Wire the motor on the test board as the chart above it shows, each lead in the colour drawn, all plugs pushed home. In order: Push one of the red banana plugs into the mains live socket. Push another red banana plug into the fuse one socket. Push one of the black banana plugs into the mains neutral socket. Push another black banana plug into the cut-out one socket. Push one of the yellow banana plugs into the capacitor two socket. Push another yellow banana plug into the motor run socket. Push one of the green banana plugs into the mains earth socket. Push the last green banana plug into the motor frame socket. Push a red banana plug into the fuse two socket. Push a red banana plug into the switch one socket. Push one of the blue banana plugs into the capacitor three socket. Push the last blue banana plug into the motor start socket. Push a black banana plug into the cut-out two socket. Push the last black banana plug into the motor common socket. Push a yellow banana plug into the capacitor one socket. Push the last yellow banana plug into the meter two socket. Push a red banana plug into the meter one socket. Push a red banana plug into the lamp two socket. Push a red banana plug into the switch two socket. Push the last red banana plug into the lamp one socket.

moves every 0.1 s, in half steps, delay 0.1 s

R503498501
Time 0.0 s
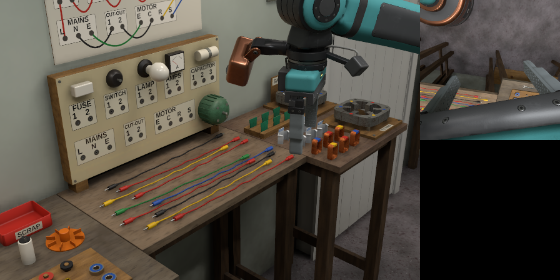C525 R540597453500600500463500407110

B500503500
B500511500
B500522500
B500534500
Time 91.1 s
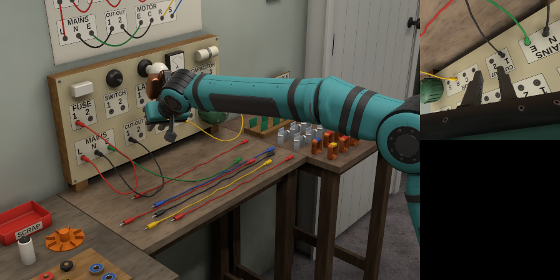C525 R465642578465566566408488464025

R647536512508546496500
R643548518508548494500
R638560526508550491500
R631572533508550489500
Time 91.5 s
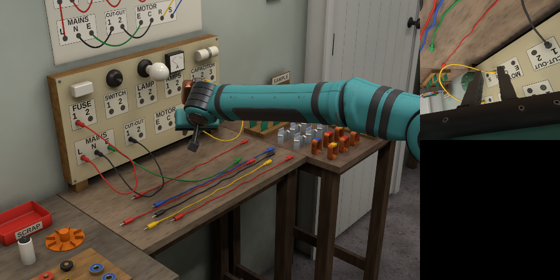C525 R490649580486564576401491489025

R621582539507550486500
R604580538504544488500
R585572534503536488500
R558550524501524492500
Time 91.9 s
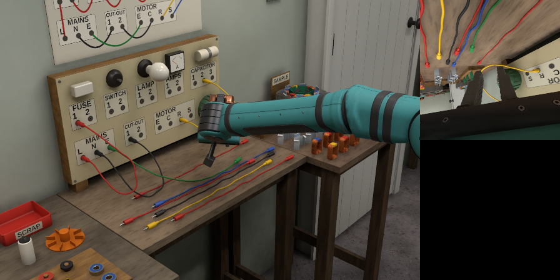C525 R507661586509561579401496514025

R535532512501514494500
R517514504
hold
hold
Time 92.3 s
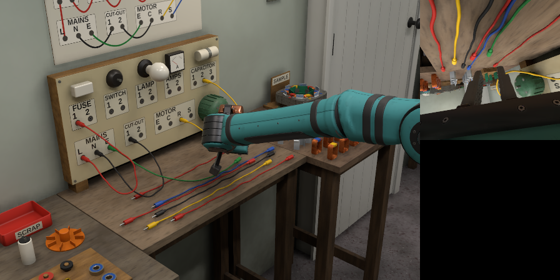C525 R515668590520560577403500524025

hold
hold
R501500506500504500492
R504506517500510502500
R516520545501522506500
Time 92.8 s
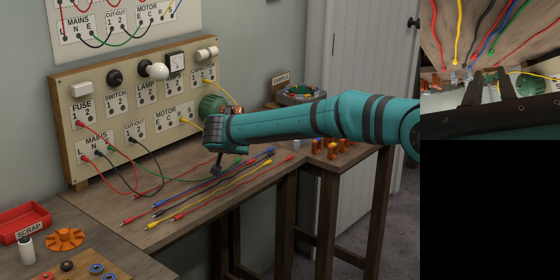C525 R515668590520560577403500525018

R525534568505532511500
R522542573504538507500
R512540557500540500500
R501540532497534493500
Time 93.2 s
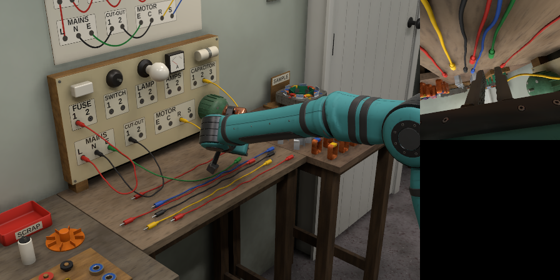C525 R519673600529560574408495540017

R496540513496526493500
R497532502499514494500
R499520498
hold
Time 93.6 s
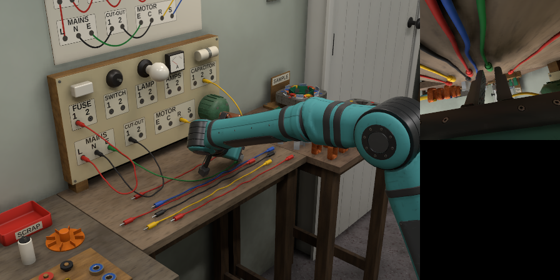C525 R518681604544560567416500555017

hold
hold
R502498499500500500483
hold
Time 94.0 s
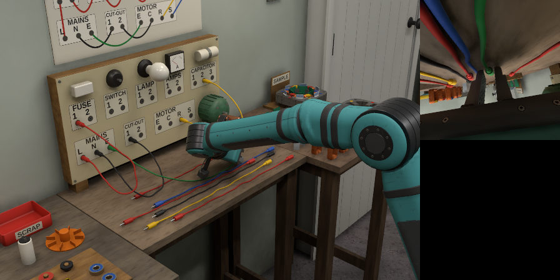C525 R518682604544560567417500555017

hold
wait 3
R501488497
R501478494499498503500
R506458484497486507500
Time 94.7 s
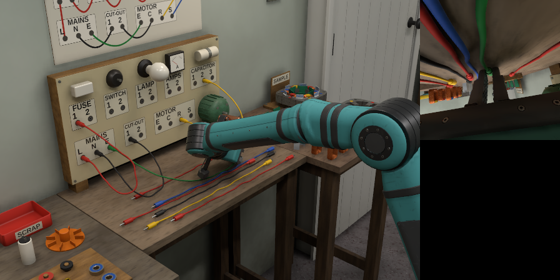C525 R518682604544560567417500555010

R511442469494472513500
R512436452490454518500
R505440440487442521500
R488454435485436520500
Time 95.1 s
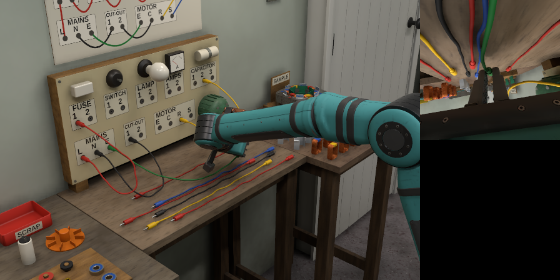C525 R519674601532564570410497544010

R468462433485434516500
R441468436487434514500
R414470442490434510500
R390470459495434506500
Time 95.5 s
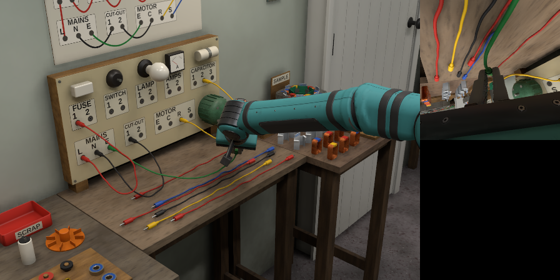C525 R515667590498572570401490508010

R376472479500434504500
R373474505505438507500
R378476528511440508500
R388478552513446512500
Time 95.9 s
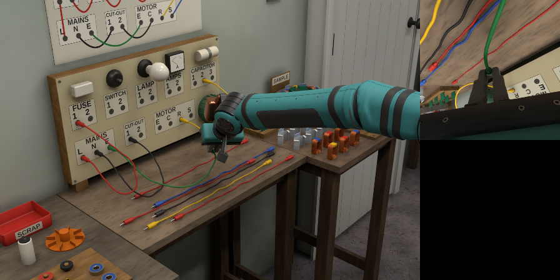C525 R496663585471572563405487471010

R402480569515450512500
R412480581513456513500
R417482588512460514500
R423484587508468513500
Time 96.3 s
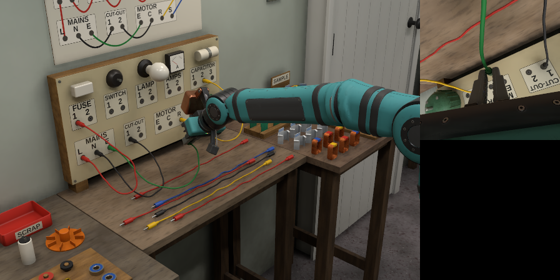C525 R477659597447565555421485441010

R431488581507476511500
R449492559505484507500
R470494535
R487494513
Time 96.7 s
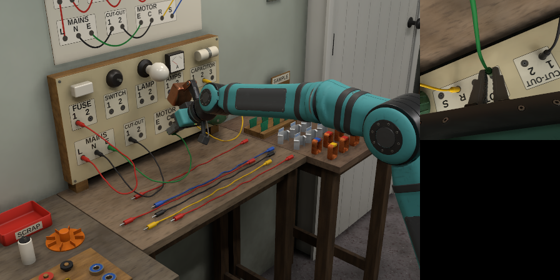C525 R466658610437560549430483430010

hold
R499498499
hold
hold
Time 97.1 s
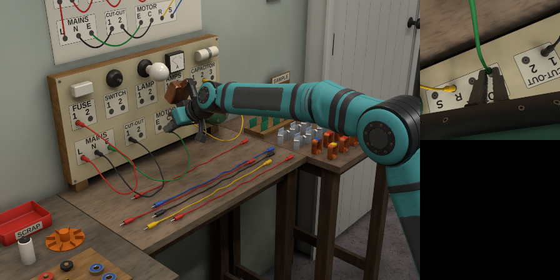C525 R465658611436559549431483430010

hold
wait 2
R497498503
R494498506
R491498508
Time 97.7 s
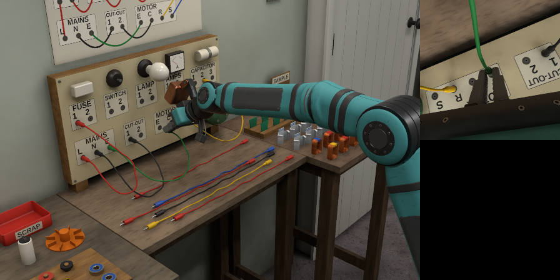C525 R464658612436560549431483430010

R490496507
R491494506
R491496506
R491498508
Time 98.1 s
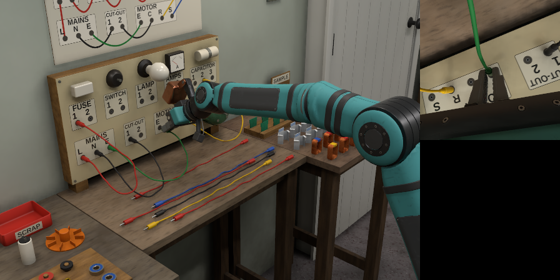C525 R463658613436560549431483430010

R491498508501500501500
R489498508
R489500508503500503500
R487500510
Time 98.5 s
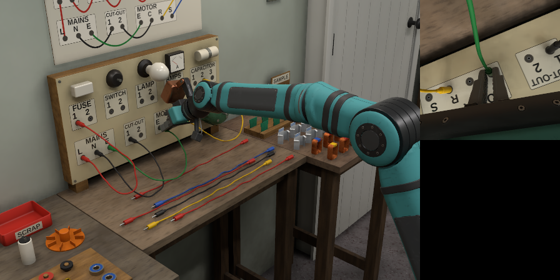C525 R461658615436559549431483430010

R487500510
R484500513
R486500511
R487500510
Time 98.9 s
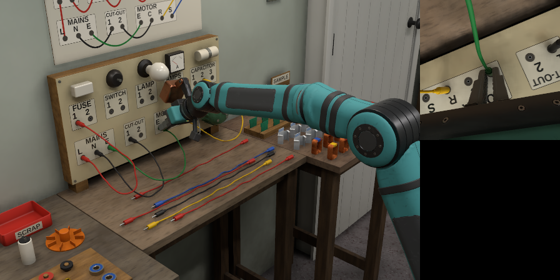C525 R460658616436559549431483430010

hold
hold
R494498503
R500498497501500501500
R501498496
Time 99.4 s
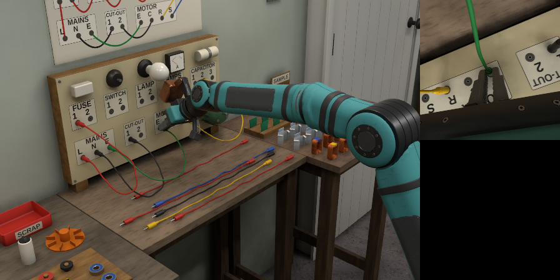C525 R460658616436560548431483430010

R501498496500500500510
R500498497500500500509
hold
R503494497
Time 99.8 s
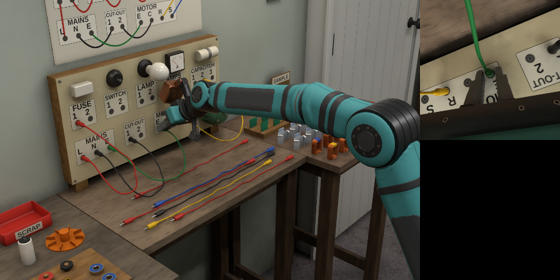C525 R460659616436560548431483430019

hold
hold
hold
hold
R506492494
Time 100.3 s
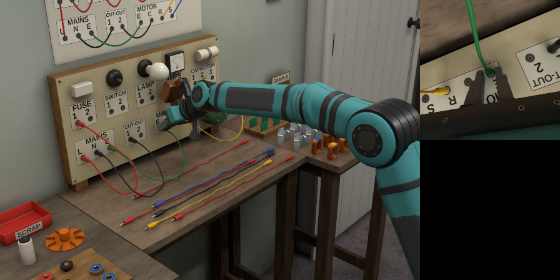C525 R460658616436559548431483430019

R511486489
R527472473499498501500
R544458456497496503500
R561446434496490504500
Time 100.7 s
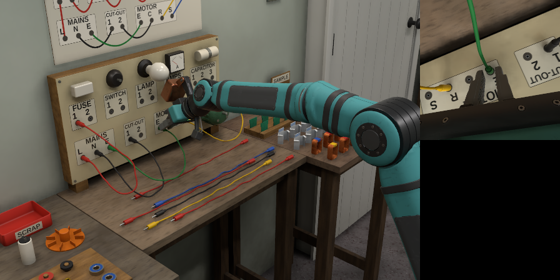C525 R462656613435559548431482430019

R572440413494486506500
R574446395493480504500
R573454381494476503500
R563474370497470497500
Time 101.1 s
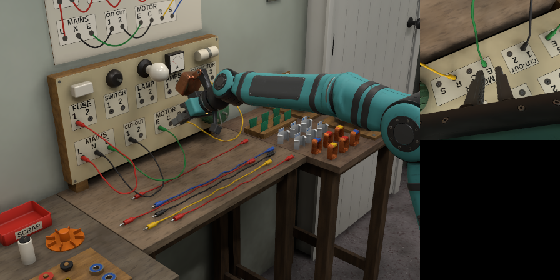C525 R476646596429559539439478424019

R553492364501466494500
R537516360505462489500
R522532359508460487509
R509546361514458485500
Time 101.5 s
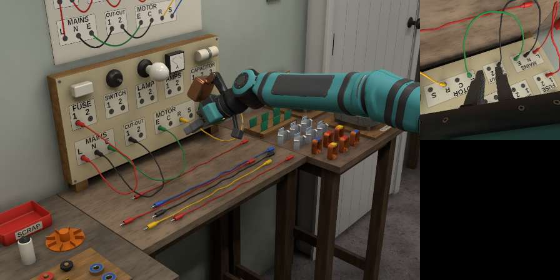C525 R483646577425561527453481414019

R497556367518454486500
R483562381521452489500
R470564398521448493500
R453556430517448495500
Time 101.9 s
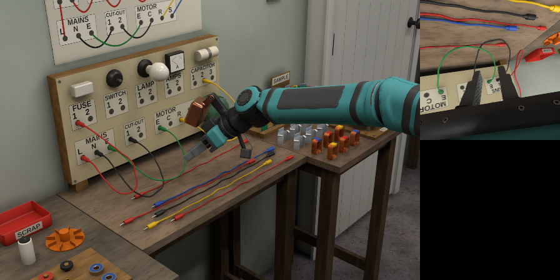C525 R481657553424564513480495402028

R439544464512448500500
R424528504507450505500
R415516531502452508500
R421504546498460508500
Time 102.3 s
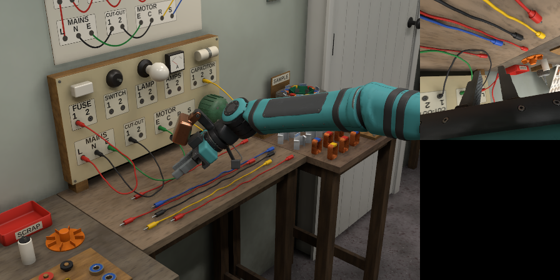C525 R471663550423564496506501400028

R438498545497470508500
R461494532497480506500
R478494518
hold
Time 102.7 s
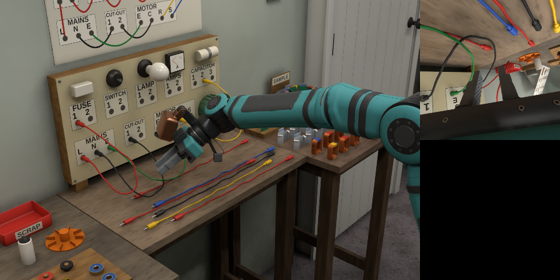C525 R461664557423561481523500403028

hold
hold
R495500497500496500493
R486506497500492500500
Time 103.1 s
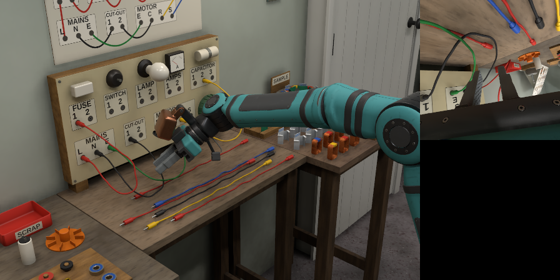C525 R460664558422560481524500403028

R470520495500482500500
R456534495500472500500
R448546491500464500500
R449552489500462500500
